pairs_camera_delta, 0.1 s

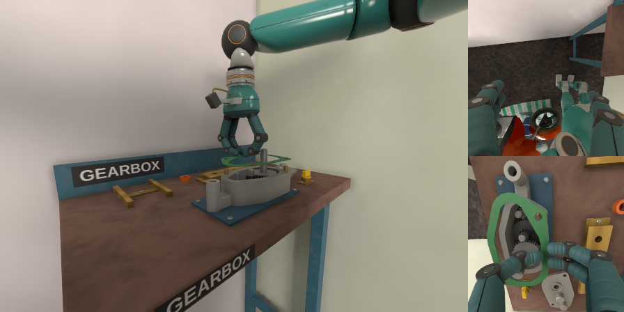R 18 2 412, 3 99 15, -69 -9 72, 5, tips 0 -13 129, 12 9 130, -12 9 131. L -425 -185 -86, 0 99 17, 82 -9 56, 126, tips 0 75 145, 12 -74 147, -12 -74 147. Base. Head -34 10. Camera 148, 0 -99 -17

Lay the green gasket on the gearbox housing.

R: position x=+0 y=+4 z=+0 rotation rx=+0.1 ry=-0.2 rz=+0.1 grip=-5 thumb thumb_x=+0 thumb_y=+3 thumb_z=-2 index index_x=+0 index_y=-2 index_z=+0 middle middle_x=+0 middle_y=-2 middle_z=-1 | L: position x=+0 y=+0 z=+0
